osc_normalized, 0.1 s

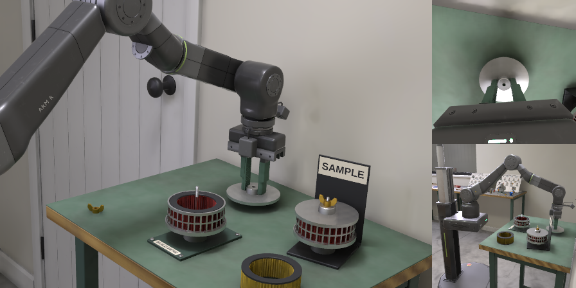R 723 -168 39, 0 0 -100, 0 -100 0, 29. Base. Camera -449 -836 577, 79 52 -32, 56 -83 4

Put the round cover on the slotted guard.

[-0.100, -0.002, 0.093, 0.000, 0.000, 0.000, 0.66, 0.000, 0.000, 0.000]
